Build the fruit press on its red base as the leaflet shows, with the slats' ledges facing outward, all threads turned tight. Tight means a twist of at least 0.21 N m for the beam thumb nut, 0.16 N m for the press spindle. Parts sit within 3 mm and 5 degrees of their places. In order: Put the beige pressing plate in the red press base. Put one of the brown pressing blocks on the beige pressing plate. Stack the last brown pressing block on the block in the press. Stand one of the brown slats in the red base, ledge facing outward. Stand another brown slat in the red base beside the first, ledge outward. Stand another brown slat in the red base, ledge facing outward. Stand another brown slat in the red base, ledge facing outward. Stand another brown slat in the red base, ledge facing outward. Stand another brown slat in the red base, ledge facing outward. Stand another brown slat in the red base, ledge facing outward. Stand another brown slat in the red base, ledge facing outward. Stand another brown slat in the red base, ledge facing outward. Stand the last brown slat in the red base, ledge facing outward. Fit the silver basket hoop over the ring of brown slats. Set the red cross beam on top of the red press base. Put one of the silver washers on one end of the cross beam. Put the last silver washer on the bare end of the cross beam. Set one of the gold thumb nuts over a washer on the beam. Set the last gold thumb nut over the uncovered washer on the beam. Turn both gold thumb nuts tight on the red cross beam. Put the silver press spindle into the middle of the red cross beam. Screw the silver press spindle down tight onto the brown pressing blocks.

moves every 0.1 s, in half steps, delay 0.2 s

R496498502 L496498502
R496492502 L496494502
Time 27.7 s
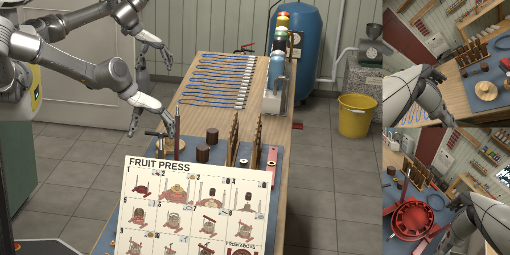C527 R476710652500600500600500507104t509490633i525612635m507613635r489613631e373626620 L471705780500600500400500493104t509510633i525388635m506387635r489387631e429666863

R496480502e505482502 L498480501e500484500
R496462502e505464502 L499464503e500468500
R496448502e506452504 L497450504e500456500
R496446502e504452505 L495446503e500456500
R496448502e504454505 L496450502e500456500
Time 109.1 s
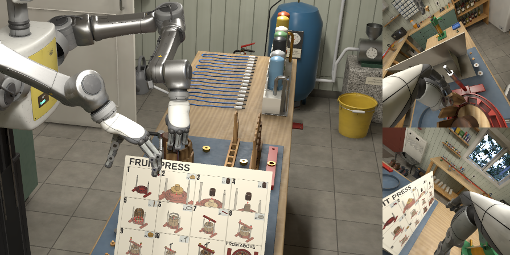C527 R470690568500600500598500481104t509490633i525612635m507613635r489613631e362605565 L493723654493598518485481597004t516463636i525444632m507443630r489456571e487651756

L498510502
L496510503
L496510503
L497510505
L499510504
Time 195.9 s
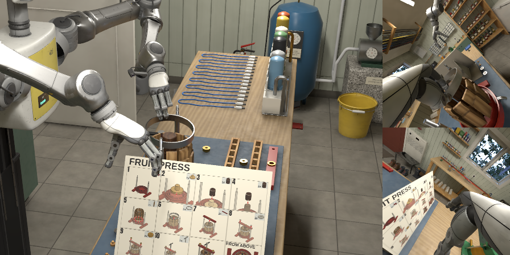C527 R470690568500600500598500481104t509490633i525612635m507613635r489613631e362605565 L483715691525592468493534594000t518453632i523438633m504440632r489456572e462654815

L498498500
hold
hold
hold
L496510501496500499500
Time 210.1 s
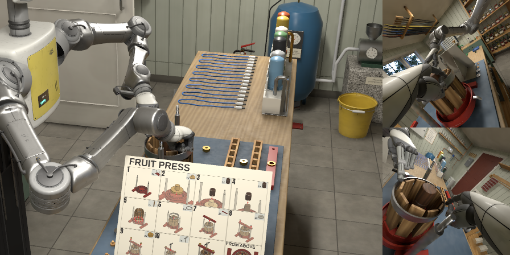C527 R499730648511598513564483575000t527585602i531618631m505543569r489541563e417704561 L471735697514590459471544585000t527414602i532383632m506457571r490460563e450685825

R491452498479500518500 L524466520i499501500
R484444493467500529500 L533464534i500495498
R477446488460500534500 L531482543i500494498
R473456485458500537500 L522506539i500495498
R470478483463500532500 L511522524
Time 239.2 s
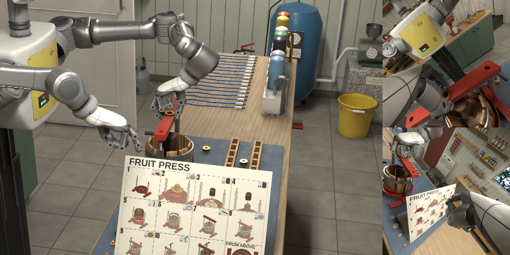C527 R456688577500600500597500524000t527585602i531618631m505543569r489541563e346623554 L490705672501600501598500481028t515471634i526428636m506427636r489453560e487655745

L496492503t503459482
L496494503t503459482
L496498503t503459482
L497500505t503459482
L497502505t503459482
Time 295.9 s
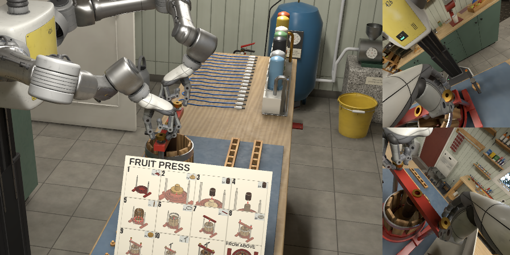C527 R484707642500600498593501535030t515528634i526574636m507575635r489544570e421627557 L496707702514599501597486519031t515473634i526425635m507426635r489457571e481634783

R500496502502444500500 L501498504490446502500
R500496500502454502500 L498498502492454502500
R500498498500456502500e526432548 L496500501492456500500
R504496497500456498500e522472528 L496498501492456500500
R498498502498448498500e520536498 L496498503492448500500
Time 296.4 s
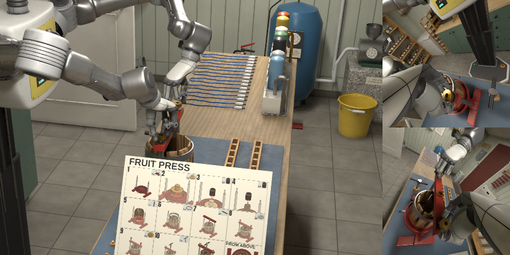C527 R484707642500600500555500583030t515528634i526574636m507575635r489544571e421610564 L496707702513599501568491573031t515473634i526425635m507426635r489457571e475632796

R494500503498440500500 L496498501491440498500e476476531
R492500502500434502500 L498498498491436498500e475466527
R494498501500432502500 L498498498489434498500
R496498501500430502500 L496498501490432500500e479498529
R498498500498428502500 L492500502490432500500
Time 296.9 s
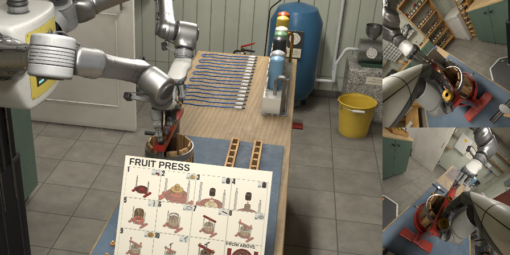C527 R484707642501600500507500600030t515528634i526574636m507575635r489544571e427623563 L496707703513599501523496597031t515473634i526425635m507426635r489457571e468626805

R498500502498424502500 L494500501489428498500
R498500502498412502500e566532554 L496500503487412498500
R498502500498400500500 L498500500485400499500
R498500500498388500500e572524578 L498498498483390497500
R498502498496384501500e569518584 L497498496483384497500
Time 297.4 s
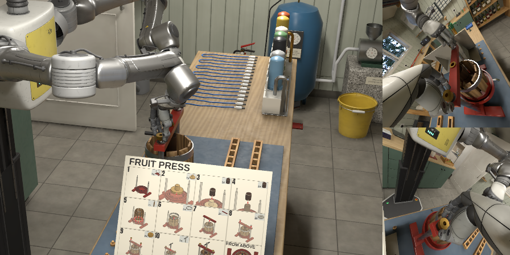C527 R485706642501600501439500579030t515528634i526574636m507575635r489544571e440632573 L495707703512599501454505589031t515473634i526425635m507426635r489457571e467641811

R498500498496382501500e559502584 L497498496485382497500
R498500498496386499500 L497498496487386496500
R498498498496424499500 L497496496493424497500
R497498496496468501500
L496496499504494497500
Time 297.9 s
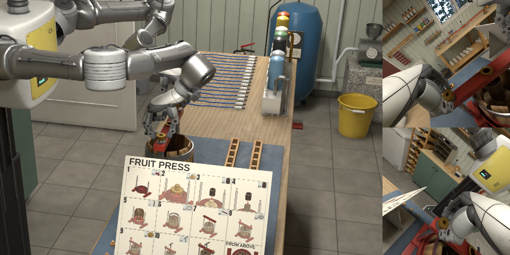C527 R485707643500600502400500491030t515528634i526574636m507575635r489544571e452634589 L495707702513599498401513507031t515473634i526425635m507426635r489457571e478657792

L496498501
hold
hold
hold
L498500498
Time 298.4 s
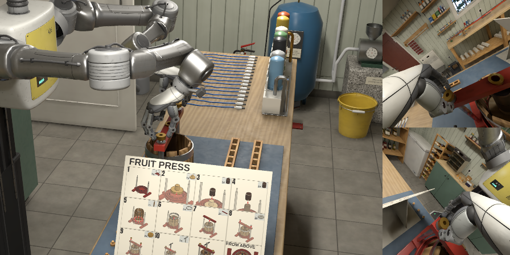C527 R485707643500600500401500484030t515528634i526574636m507575635r489544571e453634590 L495707702514599500401514501031t515473634i526425635m507426635r489457571e479658790

R495500497500500498500 L498500498
L498500498
hold
hold
R498498500t500501500i500497499 Lt500498500i500501500m500501500
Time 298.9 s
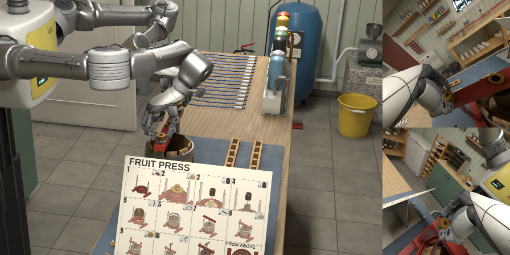C527 R485707642500600500401500484030t515528634i526574636m507575635r489544571e453634589 L496707702514599500401514501031t515473634i526425635m507426635r489457571e479658790

Rt501504500i500494499m500496500e503496507 Lt501495500i500505500m500504500
Lm500504500e500494502
Rt501504500i500497500m500496500 Lt501496500i500505500m500505500
Rt500504499m500499500 Lt500494498i499502499m500502499
Rt502520494i498491497m499492497r500500498 Lt502478493i498509497m500509496r500500497
Rt504533487i497484494m499486494r500500497 Lt504466486i498515494m499514493
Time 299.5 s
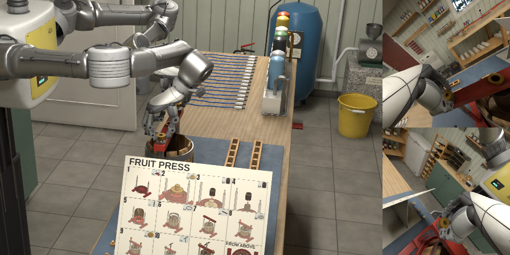C527 R485707642500600500401500484024t515530634i526570635m507571635r489544571e453633590 L496707702514599500401514502024t515470635i526430636m507429635r489457571e479657790

Rt502526491i498487496m499489496r500500497 Lt504465485i498516494m499515493r500500497
R498498498500502500500t502525491i498486496r500500497 L498496498500502500500t504465485i498517494m499516493r500500497
R498498498500522500500t502524492r500500497 L498496498502520500500t504465485m500515494r500500497
R498498498500546500500t502522493i498487496m500492497r500500497 L498496498506546499500t503467486r500500497
R498500498500578500500t501522493r500501497e477500464 L498496498510578500500t503470488i497515495m501513495r500499497
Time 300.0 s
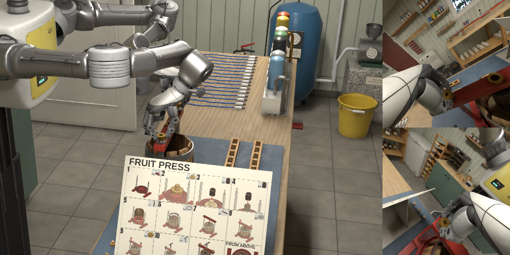C527 R485707642500600500401500486020t516533634i525570635m506569634r489544567e453633589 L495708702513599500401513504020t516467633i526431635m505431634r489457567e478657792

R498500498502604500500t501519494i499489496m500493497r500501497 L498496498514602499500t502473490i497513496m501511496r500499497e450446589
R495498497502616498500t501518495i499489497r500501497 L498496500514616499500t502476491i497511497m500510496r500499497
R495498497502616498500t500517495i499490497m500495498r500501497e441486428 L498496500515618501500t501478492i498510497m500509496r500499497
R495498497502604500500t501519494m500494498 L498496498513606502500t501480494i498509498m500508497
R495498497504590499500t501521493i498489497m500493498r500501498e445476450 L498496498510592500500t501482494r500499498
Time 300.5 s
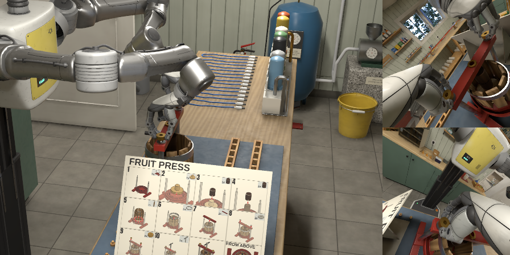C527 R485707642501600499423501564021t516532634i526569635m506569634r489545562e441631574 L495708702513599501435508576020t516467634i526431635m506431635r489455562e467642810

R495498497502582500500t501523492i498488496m500492497r500501499 L498496498508584500500t501481494i498508498m500507497r500498499
R496498499502576498500t501522492 L498496500508574500500t501482494e514396444
R496498499502570498500t501522493 L500496502510568500500t500482495m501506498
R496498499502568498500t501522493e467452490 L500496500512566500500t500481494m501506498
R496498501500560498500t501522493 L498496498510560500500t501479493i498510497m501508497
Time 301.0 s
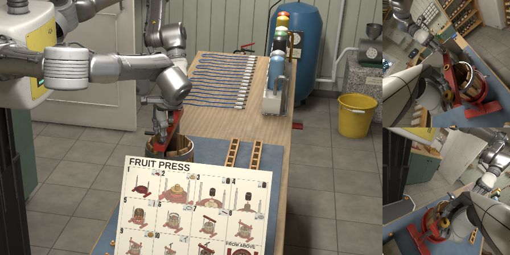C527 R485707642500600499491501600020t516532634i526569635m507569634r489546560e428622564 L496708702513599499508500600021t516468634i526431635m506431634r489453560e468620803

R496498503500546498500t501521493i497487496 L498496500508548500500t501479493m500508497e523520473
R496498503500536498500t500521493 L498496500506540501500t501479493m500507497
R496498501500534498500t500521493e502444530 L496496499506536499500t500480493
R498498500500534498500t500518494i498489497m500494498e505446534 L498496498506534499500t500480493
R496498501500534500500t499514496i499491498m500496499e497484507 L498496500508534498500t500479493i498508498
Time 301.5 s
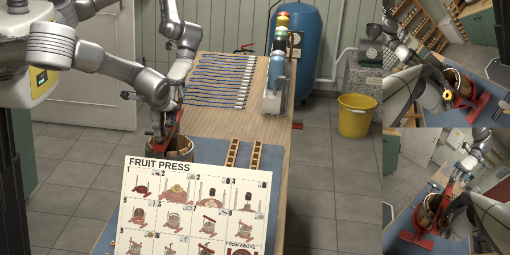C527 R485707642500600500537500593020t516532634i526570635m507569634r489546560e424608567 L496707702513599499551494586021t516468634i526431635m506431634r489453560e473623797

R494500501500532502500t500516495i499490497 L498496500508536498500t500479493i498509498
R494502501500546500500t499515496i499491498 L498498498510548498500t500479493i498510497m500508497
R494500501500570500500t499516495i498491497m500495498 L498498498512568498500t500479493e531514439
R496498501502586498500t500519494i498490497m500494497 L498498498514584499500t500479493
R496500501502600498500t500520494m500493497e523570493 L498498498516598499500t500479493e535516410
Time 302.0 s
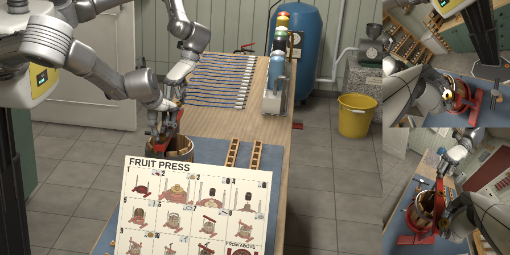C527 R484707642499600499568501574021t515532634i526569635m507569635r489546560e420618560 L496707702513599499579490561021t516468634i526430635m506431634r489453560e478627788

R496500503500612498500t500521493i498488496 L498498498516610499500t500478492
R497498505500618498500t500522493i498487496m500492497e580524554 L498498500518616497500t500477492e528506401
R499498504500614498500t500522493 L498498498518614497500t500477492i498511497
R499498504498576498500t500523492 L498496498514576497500t500476492
Rt500522492 L498496500506530497500t500477492
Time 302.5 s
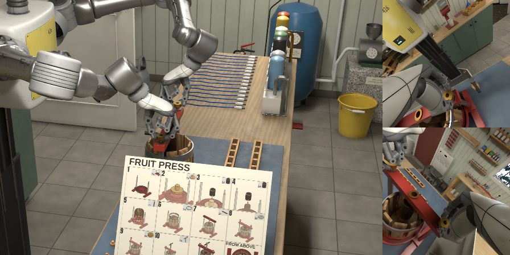C527 R484707642500600501599500487021t516532634i526569635m507569634r489546560e433629566 L496707702513599499595488470021t516468634i526430635m506431634r489453560e485629767

R498496502496506501500t500522493m499493498 Lt500477492
Rt500522493i498489497 Lt500478492m500508498
R498498502t500521493i498488496 L498498500502500498500t499479492
Rt500517495i498491497m500495498 Lt499483495i498509498m500506499
Rt500506498i499496499m500498499 Lt500494498i499503499m500502499
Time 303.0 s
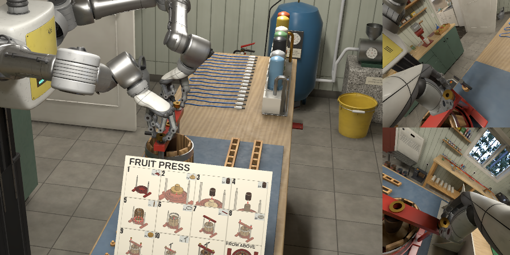C527 R484707642500600500593500464021t516532634i526569635m506569635r489546560e436629569 L496707702513599500585489449021t516467634i526430635m506431634r489453560e485629764

Rt500499500i500501500m501500500 Lt500501500i500499500m500500499
Rm500501500 L498498500m500499500
Ri500501500m500501500 Lt500501500
Rt500500499i500501500m500501500 Li500499500m500499500
Rt500498500i500503500m500503500 Lt500502500i500498500m500498500
Rt500497500m500504500 Lt500503500i500498500m500497500
Rm500503500 Lt500502500i499498499
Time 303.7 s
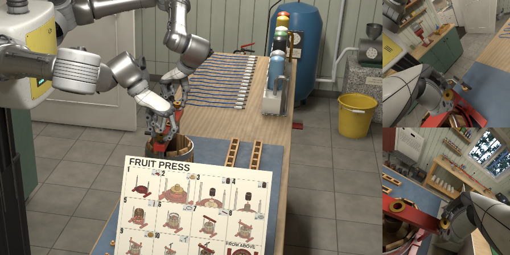C527 R484707642500600500593500464026t515529634i526572636m507571635r489546560e437629570 L496707702513599500585489449026t515469634i526427636m506428634r489453560e485629764

Rt500499500m500501500r500499504 Li500499500
R496498501500498500500r500499506 L496498503500498500500t500501500i499500500r500501503
R496498501500480500500r500499507 L496498503496480501500i500501500m501500501r500501505e499500506
R498500500500454500500r500499506e465498468 L496498503494454499500i500501500r500501506
R498500498500422500500r500499505 L498498502489422498500t500501500r500501506
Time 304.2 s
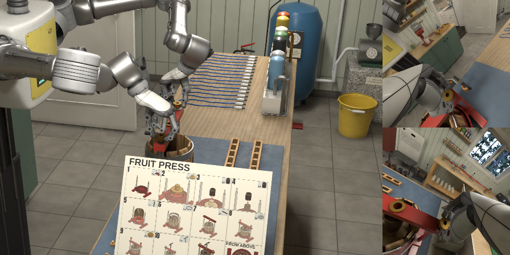C527 R484707642500600500595500470030t515527634i526574636m507574635r489545566e435629568 L496707702513599500588488453030t515472634i526425635m506426634r489454563e485629765

R498498498500396500500r500499504 L498498502485398499500r500501505e484504574
R496498499500384500500r500499502 L496500503482386501500r500502504e476498586
R496496501502384500500 L497498505482386501500r500502503
R498494500504412499500e481444506 L499496506486414501500r500501502
R502494502504446499500 L499498504490446500500
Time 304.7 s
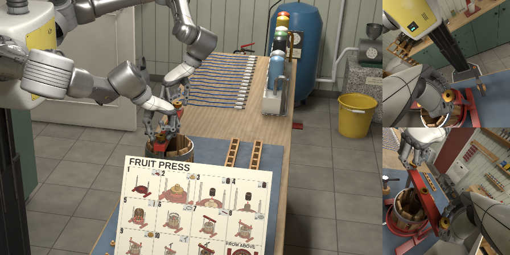C527 R484708642499600498584501555030t515527634i526574636m507574635r489544571e420624558 L496707702514599501591487539031t515473634i526426635m507426635r489456570e480627783

R500496502502466500500 L498500502494464499500
R500500500500470500500 L498500500494470501500e489492518
R498500498500470500500 L498498500494470501500
R498498498500468502500e528422562 L496496501494470499500
R498496500498470500500 L496498503496470499500
